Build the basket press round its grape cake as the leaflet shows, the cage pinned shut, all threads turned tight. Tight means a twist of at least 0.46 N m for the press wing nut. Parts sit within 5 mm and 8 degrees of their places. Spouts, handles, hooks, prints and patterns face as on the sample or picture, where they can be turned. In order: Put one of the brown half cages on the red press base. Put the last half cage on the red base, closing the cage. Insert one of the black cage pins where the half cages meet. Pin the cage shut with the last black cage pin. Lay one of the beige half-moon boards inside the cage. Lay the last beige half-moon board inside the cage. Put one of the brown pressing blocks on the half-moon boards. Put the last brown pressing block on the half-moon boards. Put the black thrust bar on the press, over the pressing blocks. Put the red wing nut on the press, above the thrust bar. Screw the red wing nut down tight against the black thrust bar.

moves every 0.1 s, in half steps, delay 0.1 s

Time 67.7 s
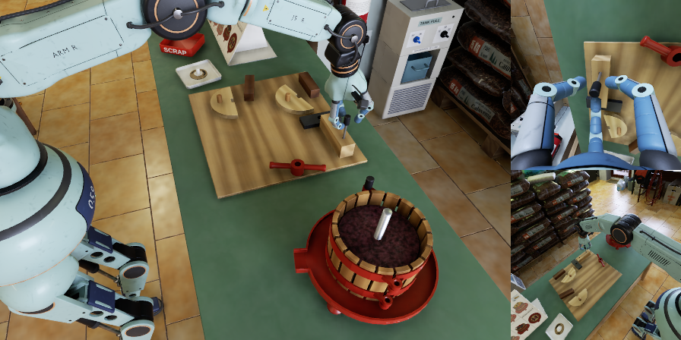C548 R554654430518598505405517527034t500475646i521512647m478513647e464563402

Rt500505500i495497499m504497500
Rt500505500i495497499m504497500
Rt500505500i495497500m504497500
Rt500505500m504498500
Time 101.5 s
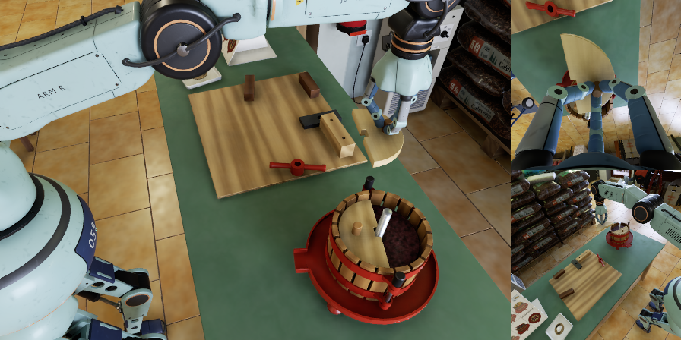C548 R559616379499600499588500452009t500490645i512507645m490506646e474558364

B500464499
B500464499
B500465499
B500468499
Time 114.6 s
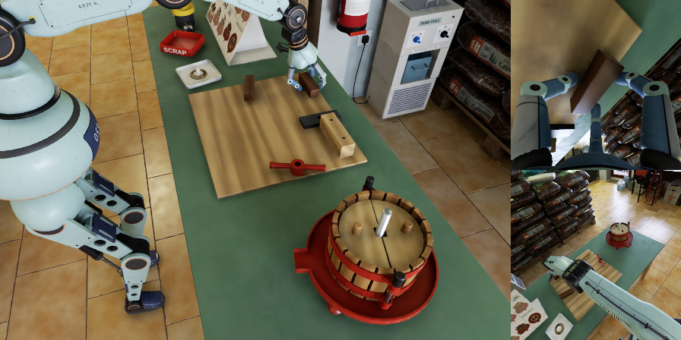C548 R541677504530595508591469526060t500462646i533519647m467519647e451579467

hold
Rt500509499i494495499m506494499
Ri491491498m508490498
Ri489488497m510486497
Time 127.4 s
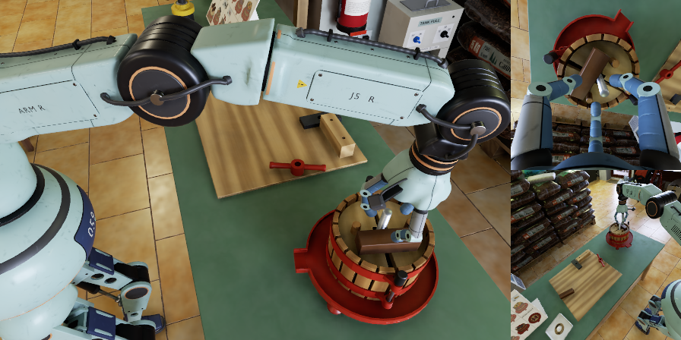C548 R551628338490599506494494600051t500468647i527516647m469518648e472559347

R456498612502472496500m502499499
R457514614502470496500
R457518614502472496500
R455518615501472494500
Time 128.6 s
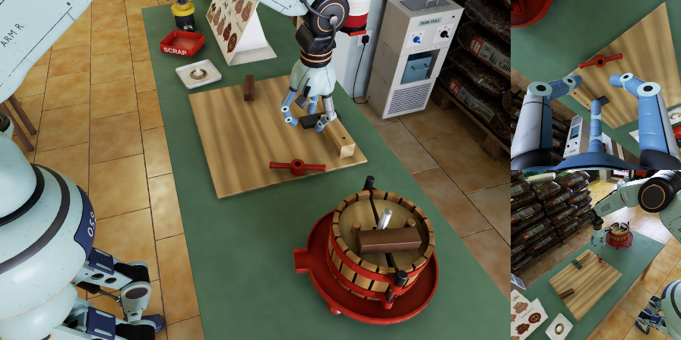C548 R524634411498600504435496576048t500468647i527516647m473516646e454530383

R457520614501470494500
R457520614501470494500
R455518615501470494500
R457518614499472496500
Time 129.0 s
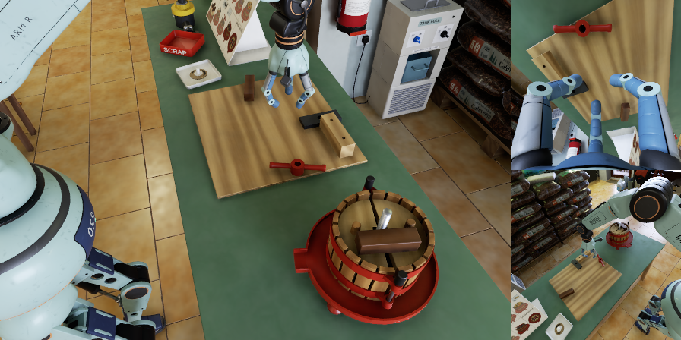C548 R515639436502600503420499559048t500468647i527516647m473516646e450532395

R457520614499472496500
R457520614499472496500
R457520614498472494500
R456520612498472494500
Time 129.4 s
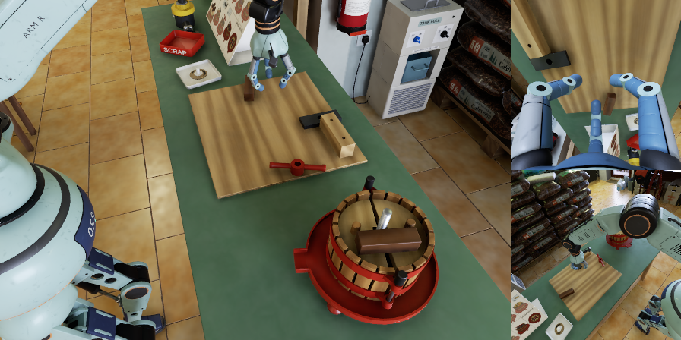C548 R506643461505600503409503541048t500468647i527516647m473516646e446539408

R457520614499470496500
R457524614499470496500
R459530612499472496500
R464546596499476496500
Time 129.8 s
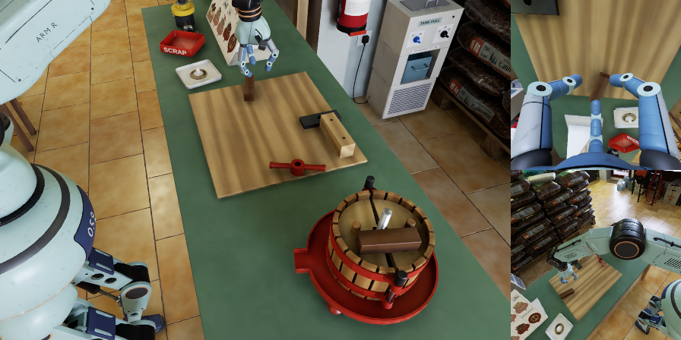C548 R497648486508600502402507519048t500468647i527516647m473516646e441552422

R472572573499482496500
R483576545500488497500
R494560519
R501532504
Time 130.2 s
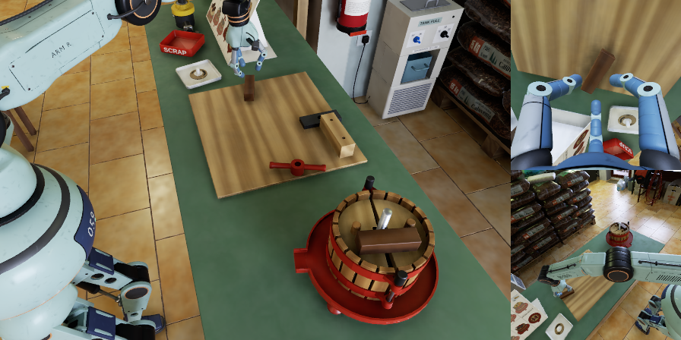C548 R491661502510600502401510505048t500468647i527516647m473516646e437573432

R502514499
hold
R500500500
hold
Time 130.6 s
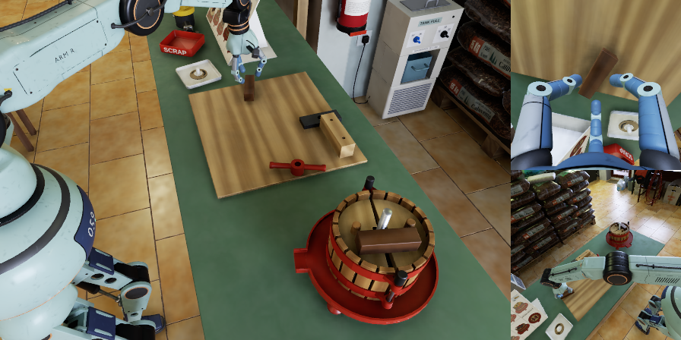C548 R491665502510599503401510505048t500468647i527516647m473516646e437577433

hold
R498512501t500492500i507504500m493503500
R497526502
R497538502t500494500m494503500
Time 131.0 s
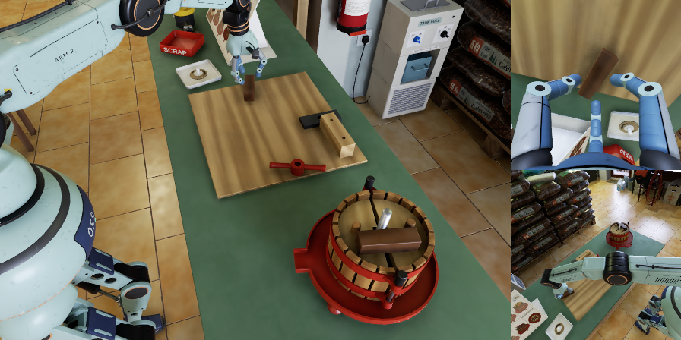C548 R491667502510599503401510505054t500464647i530518647m470517647e437577433

R498542501
R500542500
R500530500
R500516500502498499500
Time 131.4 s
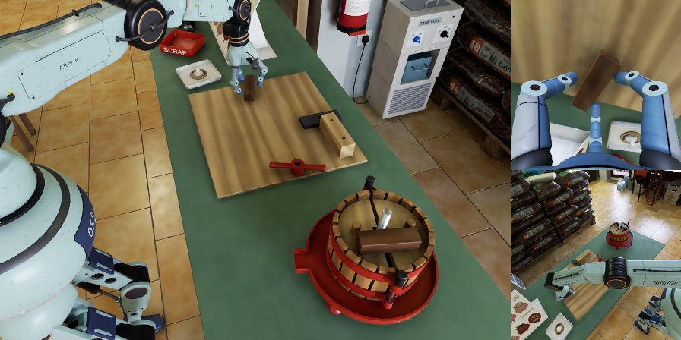C548 R490675503510599503401510505063t500461647i534520647m466519647e437585433

hold
R500500500500500500500
hold
hold
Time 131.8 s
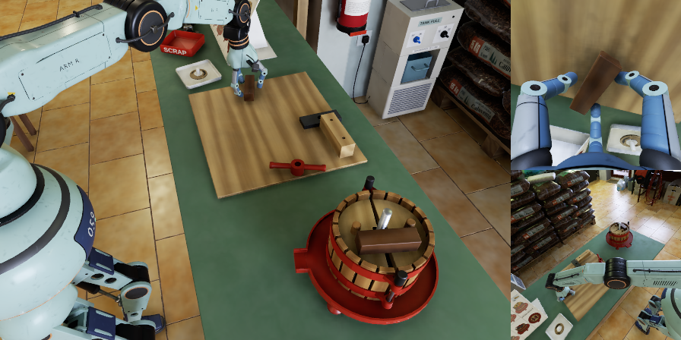C548 R490677503510599503401510504063t500461647i534520647m466519647e437586433

Rt500510500i492495500m509495500
Rt500513500i489493500m511494500
hold
hold
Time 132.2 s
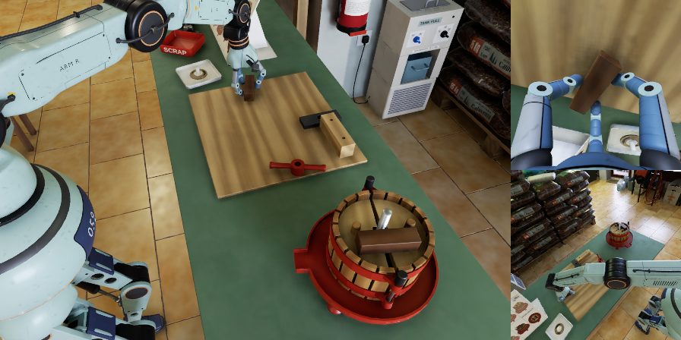C548 R490677503510599503401510504046t500470647i527516647m473516647e437586433

Rt500506499i493496499m506496500
Rt500509498i491494498m507494499
Rt500511497i490493497m508492498
Rt500513496i492491496m508491497
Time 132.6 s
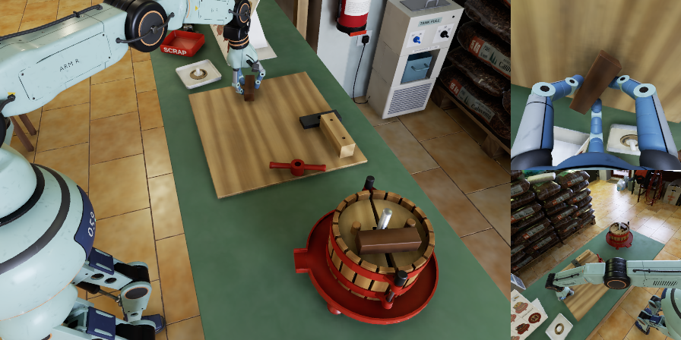C548 R490677503510599503401510504039t500471648i522515647m477515648e437586433

Rt500515494i495490496m507490496
Rt500516493i498490496m505489495
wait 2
R500482500
R502462499500502500500
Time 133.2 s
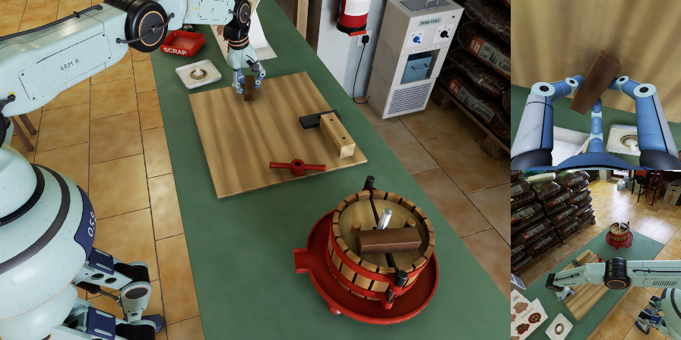C548 R490677503510599503401510504037t500472647i521514646m478514646e437586433

R506436491500508500500
R509422476501520502500
R518430454504540502500
R527452433505558504500
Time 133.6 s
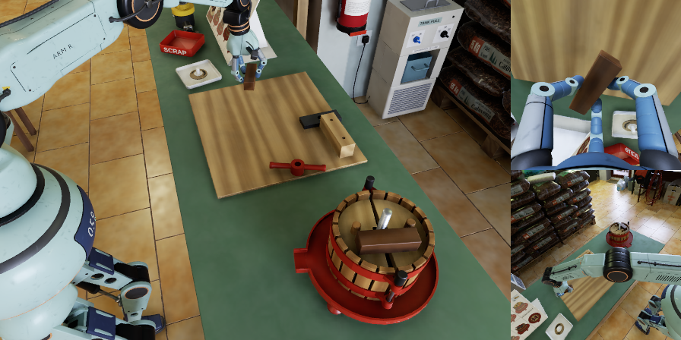C548 R492663499510599503402510516037t500472647i521514646m478514646e438573432

R533468423506566505500
R532472422506566505500
R531476425506566505500
R531478425506568505500
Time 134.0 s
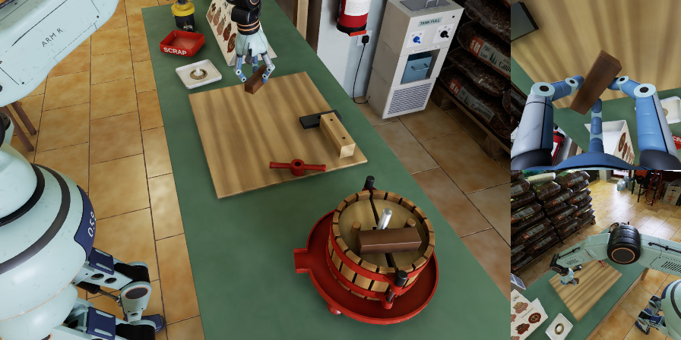C548 R498656483509600504420505560037t500472647i521514646m478514646e442555423

R533480423506566505500
R531480425506566505500
R531478425505566506500
R532480422504566505500
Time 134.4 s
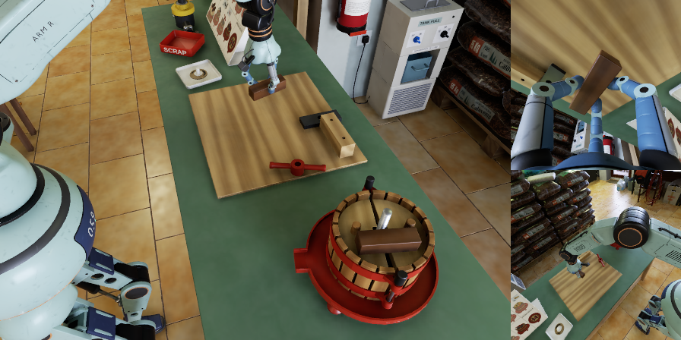C548 R505651466507600505460498591037t500472647i521514646m478514646e446545413

R532480422504568505500
R531480425505568506500
R531480425505566506500
R533482423504566505500
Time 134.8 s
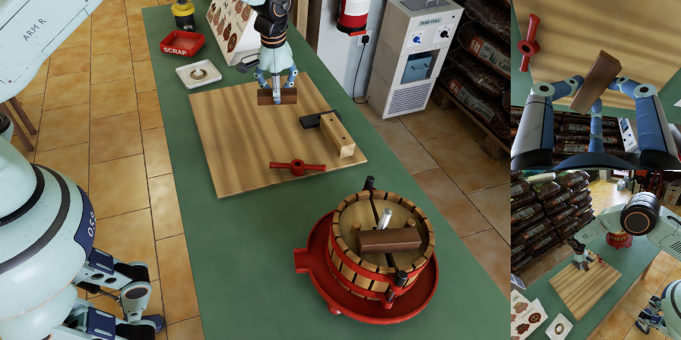C548 R512647450506600505510494599037t500472647i521514646m478514646e449538404

R533480423504566505500
R532480422503566508500
R533480423503568508500
R531482425502566506500
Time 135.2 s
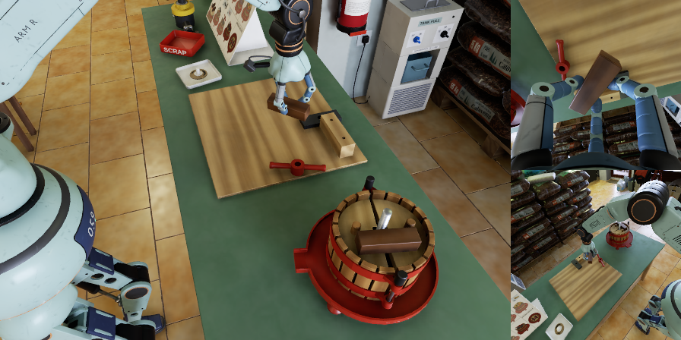C548 R519643433504600506557493582037t500472647i521514646m478514646e451534394

R531480425502566506500
R530480423502566506500
R533482423502566506500
R533480423502566506500
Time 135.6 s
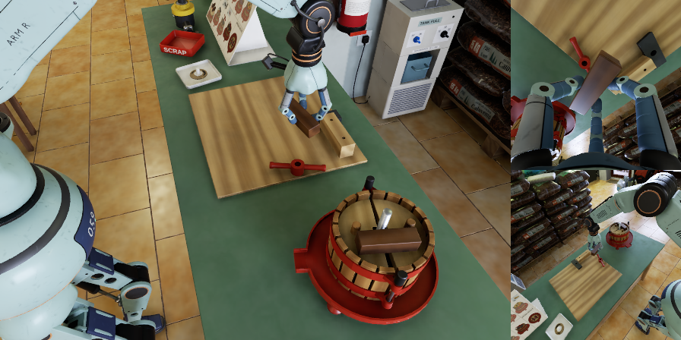C548 R525639416503600506589495545037t500472647i521514646m478514646e454531386

R533480423502568506500
R531480425502568506500
R531482425500566507500
R533480423500566507500
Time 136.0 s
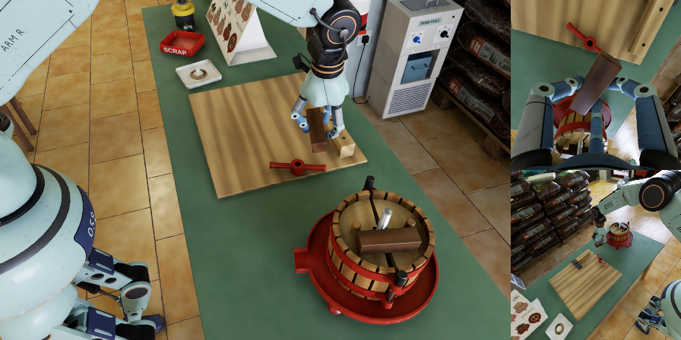C548 R532634400501600507600499495037t500472647i521514646m478514646e456531377

R531482425502566506500
R530480423501566504500
R531480425499566506500
R531482425500566507500
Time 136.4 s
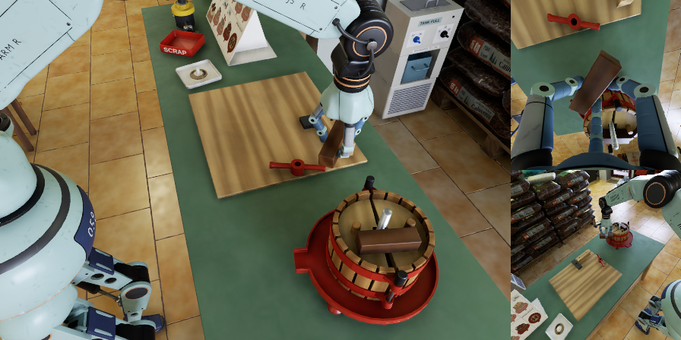C548 R539630383500600507585504448037t500472647i521514646m478514646e459533369

R531484425500566507500
R531486425500566507500
R531490425499566508500
R533494423499566508500
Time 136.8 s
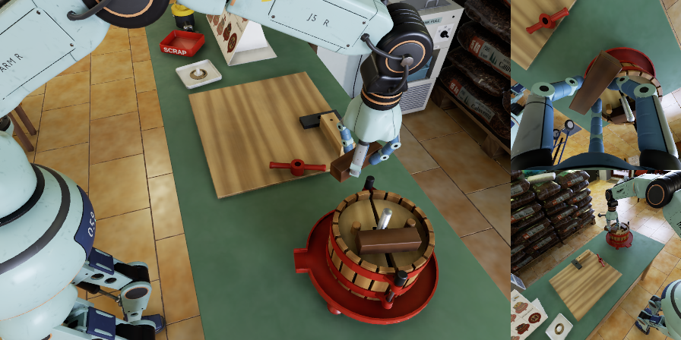C548 R546627366498600508549508413037t500472647i521514646m478514646e463537361

R531504427499564506500
R527514435499558506500
R518524457498538504500
R509530478498518501500
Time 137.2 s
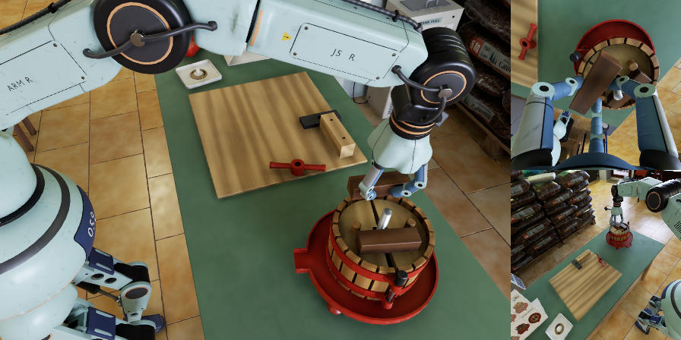C548 R552628351496600509506509401037t500472647i521514646m478514646e468547353

R504520495500506500500
hold
hold
hold
hold
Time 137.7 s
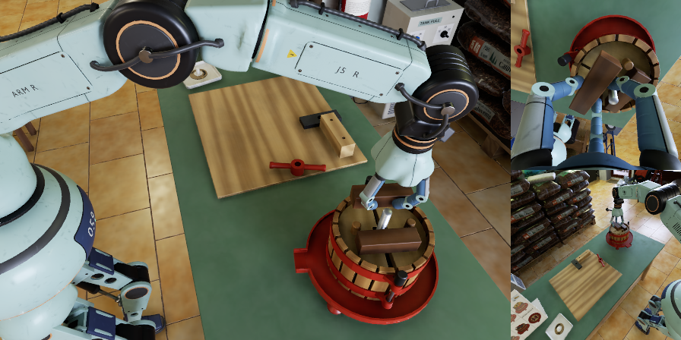C548 R552632350496600509501509400037t500472647i521514646m478514646e470551352

R501508494502500503500
R500520490503502508500
R500528490503502508500
R501528492504502505500
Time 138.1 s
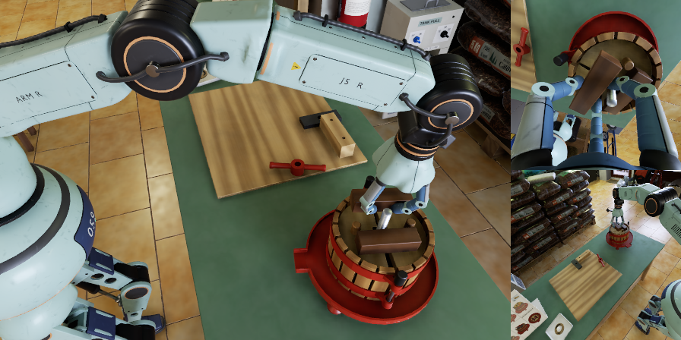C548 R552635349493599510500510401037t500472647i521514646m478514646e471555351

R499526496
R499526498
R500522500
R501520502
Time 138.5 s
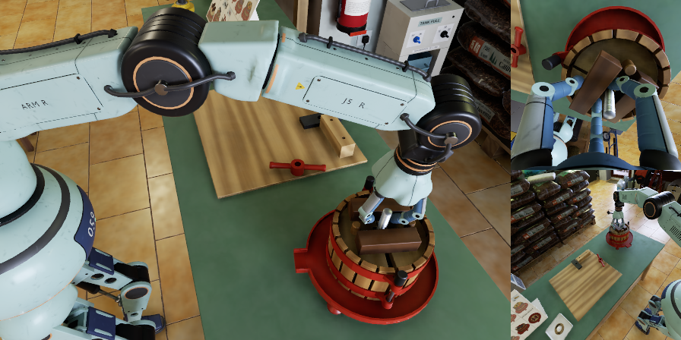C548 R552640348492599512499512401037t500472647i521514646m478514646e473560350

R501512502
R500504500t500503500i503499502m498499501
Rt500505500i506498503m497498501
R500504500t500507499i508497503m496497501
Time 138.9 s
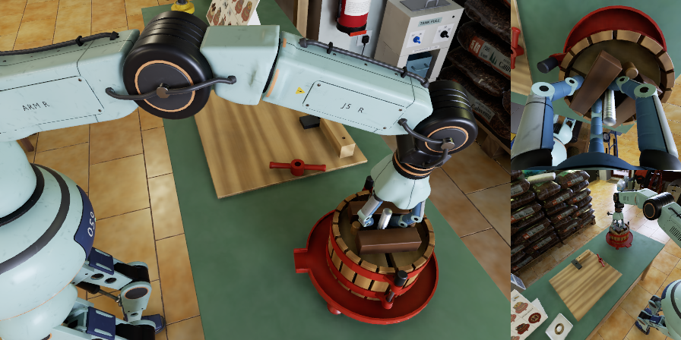C548 R552642348492599512499511401038t500471647i521514646m478515647e473561350

Rt500495499i509499502m494497500
Rt500489498m492497500
Rt500484497i509500499m492496499
Rt500486498i508502498m495499499
Rt500498501i507503498m499502500
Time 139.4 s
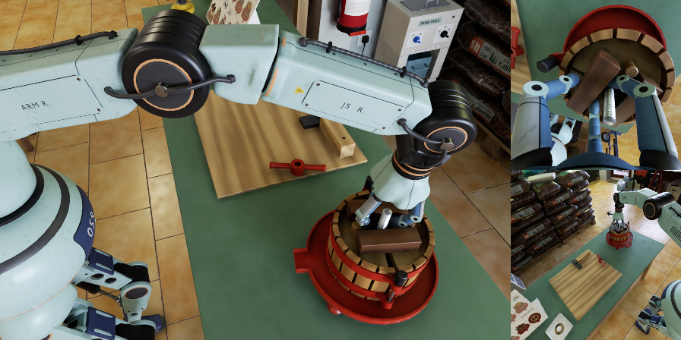C548 R552642348492599511499511401048t500461646i523514647m472511647e473561350

Rt500506502i507504499m504506501
Rt500508502i507505501m508509501
Rt500506501i507505504m511511501
Ri504504504m510508500
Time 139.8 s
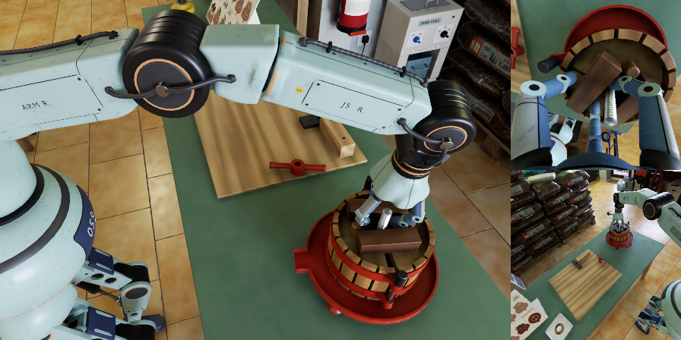C548 R552642348492599511499511401048t500460647i523515644m475515647e473561350

Rt500501500i502501504m501498500
Ri502500504m495493500
Ri502498503
Ri502496501m496496500
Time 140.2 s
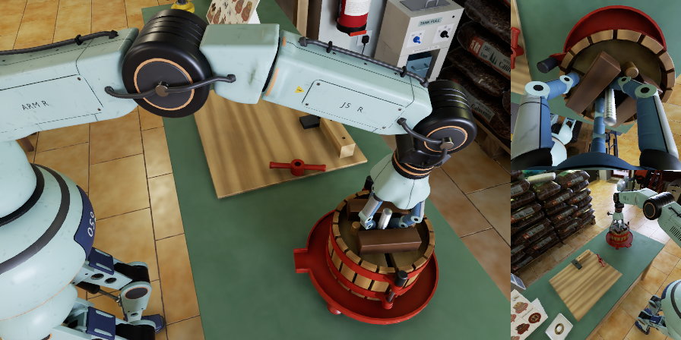C548 R552642348492599511499511401046t500463647i522517648m480518647e473561350

Ri502495498
R501498502498498497500i505496497
R500496503494496492500i509498497m498499499
R498494501490494490500i511501497
